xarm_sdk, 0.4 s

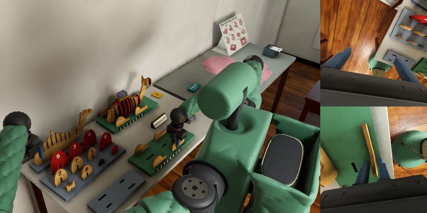R 418 -407 62, 0 0 -100, -98 19 0, 22. L 719 306 383, 0 0 -100, 0 -100 0, 110. Base. Camera -80 812 1296, 36 -72 -59, -88 -47 4
right.set_servo_cartesian([417.9, -406.6, 62.2, 179.8, 0.2, -100.7])
right.set_gripper_position(173)
left.set_servo_cartesian([718.7, 306.3, 382.9, -179.9, 0.1, 0.0])
left.set_gripper_position(850)
base.move(0.0, 0.0, 0.0)

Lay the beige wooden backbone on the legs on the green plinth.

right.set_servo_cartesian([430.2, -398.8, 122.9, 179.8, 0.2, -100.7])
left.set_servo_cartesian([717.5, 306.2, 383.6, -180.0, 0.1, 0.0])
base.move(0.1, 0.0, 0.0)
